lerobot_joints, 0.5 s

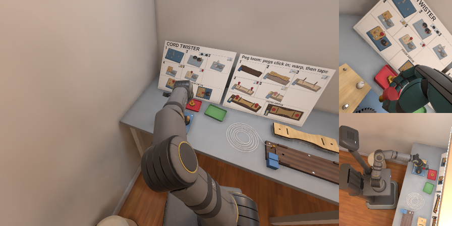R joints 96 -43 102 103 34 37 18, 520 152 99, 0 0 -100, 96 -30 0, 24, tips 13 21 104, 20 57 105, 6 57 105. Torso joints 469. Base. Head 7 50. Camera 16 169 618, 64 8 -76, 13 -99 0
{"j1.pos": 95.6, "j2.pos": -43.2, "j3.pos": 101.6, "j4.pos": 103.0, "j5.pos": 33.7, "j6.pos": 36.8, "j7.pos": 17.6, "grip.pos": 29, "thumb_x.pos": 13.0, "thumb_y.pos": 20.8, "thumb_z.pos": 104.3, "index_x.pos": 19.8, "index_y.pos": 57.1, "index_z.pos": 104.9, "middle_x.pos": 5.7, "middle_y.pos": 57.1, "middle_z.pos": 105.1, "t1.pos": 469.4, "forward.pos": 0.0, "left.pos": 0.0, "turn_left.pos": 0.0, "pan.pos": 7.4, "tilt.pos": 49.7}

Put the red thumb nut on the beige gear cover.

{"j1.pos": 86.9, "j2.pos": -47.4, "j3.pos": 99.4, "j4.pos": 102.8, "j5.pos": 33.4, "j6.pos": 39.9, "j7.pos": 25.5, "grip.pos": 11, "thumb_x.pos": 14.0, "thumb_y.pos": 34.0, "thumb_z.pos": 100.9, "index_x.pos": 18.9, "index_y.pos": 50.6, "index_z.pos": 103.2, "middle_x.pos": 5.5, "middle_y.pos": 50.6, "middle_z.pos": 103.0, "t1.pos": 469.4, "forward.pos": 0.0, "left.pos": -0.1, "turn_left.pos": 0.0, "pan.pos": 7.4, "tilt.pos": 49.7}
